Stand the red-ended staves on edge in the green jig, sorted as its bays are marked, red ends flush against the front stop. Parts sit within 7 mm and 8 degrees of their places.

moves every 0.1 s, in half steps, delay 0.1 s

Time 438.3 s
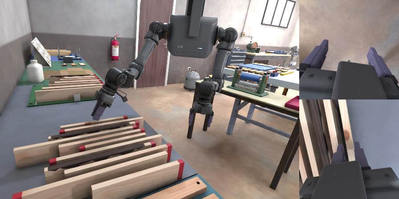C520 R440595437458588478453500588026e479557536 L578615474500600500400500507094e620575553

R500518500
R498516499
hold
R500502500
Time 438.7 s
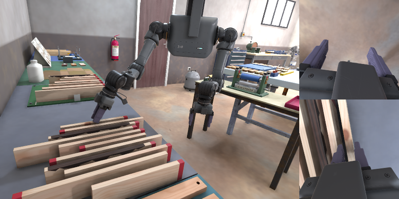C520 R440599437458588479453500588026e481558536 L578615474500600500400500507094e620575553

hold
hold
R500500500498500499474
hold
hold
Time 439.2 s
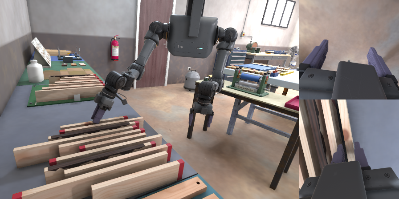C520 R440599437459588478453500588026e481558537 L578615474500600500400500507094e620575553

hold
hold
hold
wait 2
R496486499
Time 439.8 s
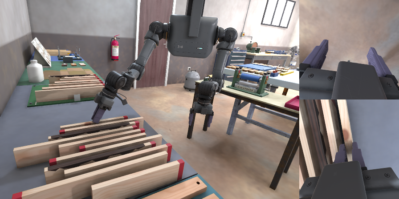C520 R440599437459588478453500588017e481558537 L578615474500600500400500507094e620575553

R491468501
R483442513
R476426532
R468422548
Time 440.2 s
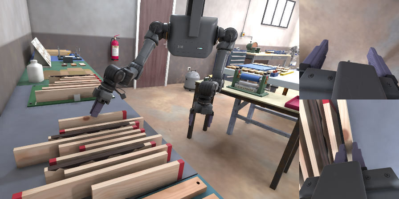C520 R438590439459588478453501588017e478557537 L578615474500600500400500507094e620575553

R461426560502500501500
R454440573
R449456581
R445476586
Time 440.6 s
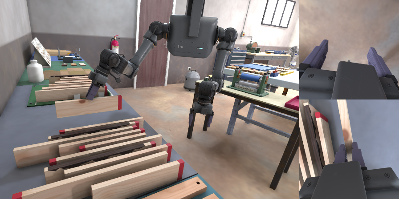C520 R429575453459588478453500588017e470558545 L578615474500600500400500507094e620575553

R442490588
R439496591
R438498588
R439500586
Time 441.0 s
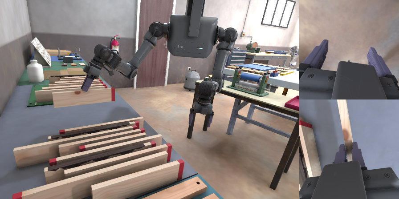C520 R416573473459588478453500588017e467563558 L578615474500600500400500507094e620575553

R439502586
R439502586
R436500587
R438498588
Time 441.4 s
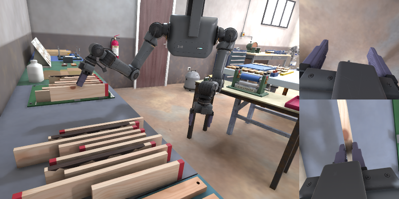C520 R402573492459588478453500588017e470567567 L578615474500600500400500507094e620575553

R444498588
R447500591
R451500593
R451500593
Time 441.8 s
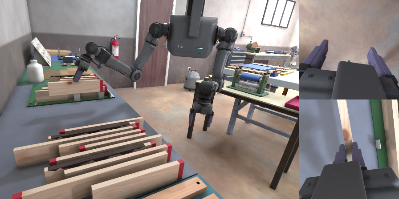C520 R390573512459588478453500588017e474570571 L578615474500600500400500507094e620575553

R451500593
R451500593
R451498593
R451498593
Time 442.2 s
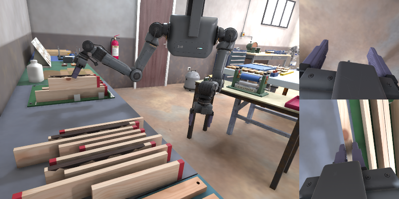C520 R379573533459588478453500588017e476570570 L578615474500600500400500507094e620575553

R450498595
R452498595
R457498595
R465498600
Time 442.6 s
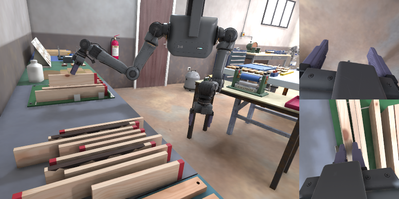C520 R369573554459588478453500588017e472568568 L578615474500600500400500507094e620575553

R475500604
R477500602
R476500602
R475500604
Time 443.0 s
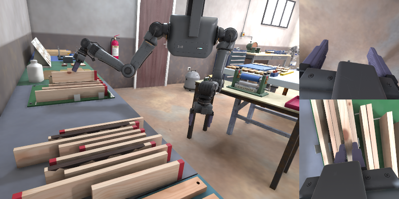C520 R363573577459588478453500588017e465565569 L578615474500600500400500507094e620575553

R475502602
R479506597
R483508587
R493506566
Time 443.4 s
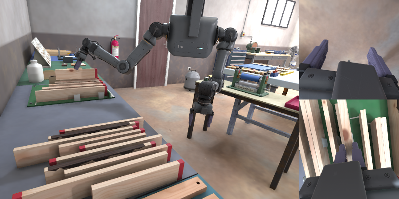C520 R358575599459588478453500588017e457560574 L578615474500600500400500507094e620575553

R503504544
R505502521
R502500505
R500498500
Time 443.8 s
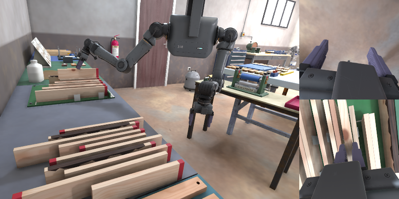C520 R358575607459588478453500588017e455558578 L578615474500600500400500507094e620575553

hold
R500502500
R500514500499500502500
R502528501
R504536501497500501500
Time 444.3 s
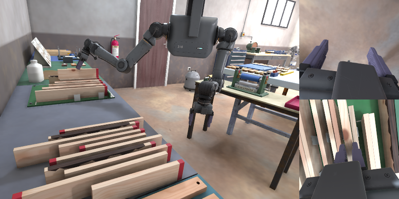C520 R358577607458588478453500588017e455559577 L578615474500600500400500507094e620575553

R503538503
R503550503499500504500
R505562504
R508554503
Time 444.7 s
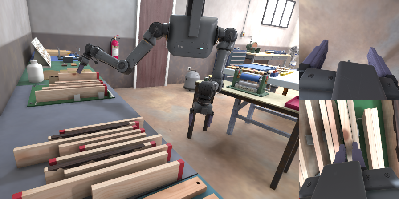C520 R358586608457587477453500588017e458560575 L577615474500600500400500507094e620575553

R507536505
R503520503
R504512501
R502506501
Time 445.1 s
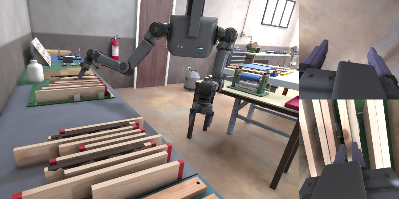C520 R360595608456587477453500588017e460562574 L578615474500600500400500507094e620575553

R500502500499500502500
hold
hold
R500500500500500500510
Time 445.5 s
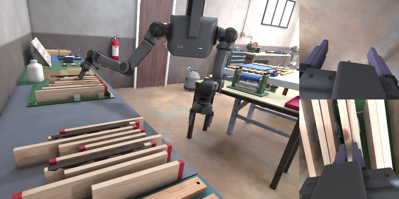C520 R360596608456587477453500588017e460562573 L578615474500600500400500507094e620575553

R500500500500500500503
hold
hold
hold
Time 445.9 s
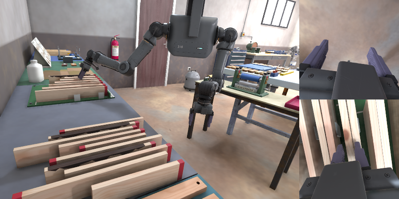C520 R360596608456587477453500588027e460562573 L578615474500600500400500507094e620575553

hold
hold
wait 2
R504488501500500500504
R509476499
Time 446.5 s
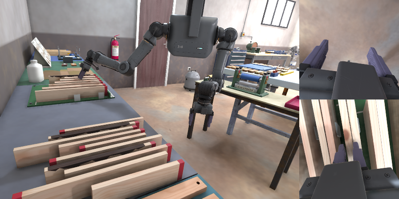C520 R360596608456587477453500588020e460562573 L578615474500600500400500507094e620575553

R518472485
R529476466
R543488441
R552498423
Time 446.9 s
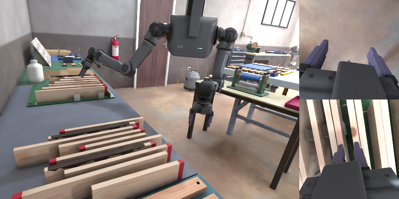C520 R365590603455587477453500588024e463564571 L577615474500600500400500507094e620575553

R558502412
R557500408
R557500408
R557500408
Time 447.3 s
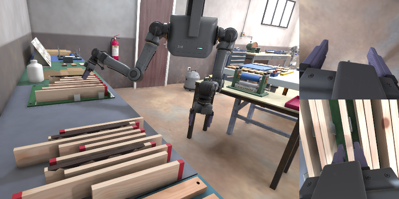C520 R378590584456587477453500588024e479570562 L578615474500600500400500507094e620575553

R557502408e578522503
R557502408
R555500407
R553500407
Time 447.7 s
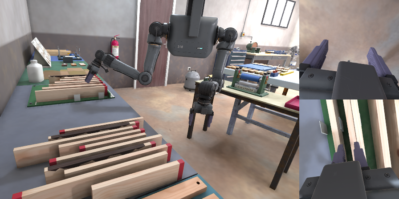C520 R391590563456587477453500588024e496575562 L578615474500600500400500507094e620575553

R553500407
R553500409
R551500406
R552498404
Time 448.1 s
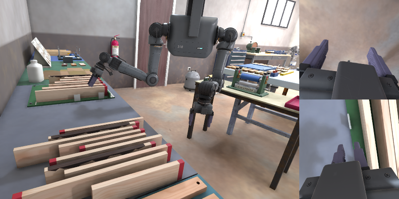C520 R403590543456587477453500589024e506578574 L578615474500600500400500507094e620575553

R550498405
R550498405
R548498403
R548498403
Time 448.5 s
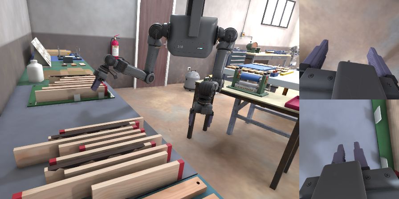C520 R414590522456587477453500589024e499578591 L578615474500600500400500507094e620575553

R547498402
R547500402
R545498401
R545496401
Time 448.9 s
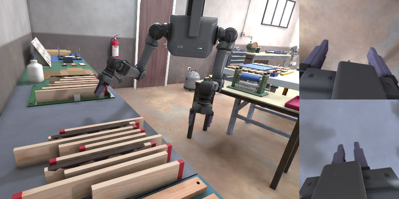C520 R426591500456587477453500588024e482573593 L578615474500600500400500507094e620575553

R543496401
R543498401501500496500
R543498401504500489500
R543500401509500482500
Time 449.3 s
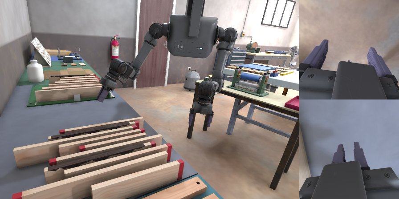C520 R436590479457588478454499589024e471569578 L578615474500600500400500507094e620575553

R543502401512500474500
R543502401513500471500
R545506399515500469500
R544512403515500469500
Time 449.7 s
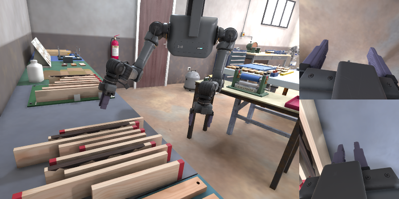C520 R445591457475596487454500589024e478565551 L578615474500600500400500507094e620575553

R538520407515500471500
R532526418513500475500
R522522440509500480500
R511516464505500487500
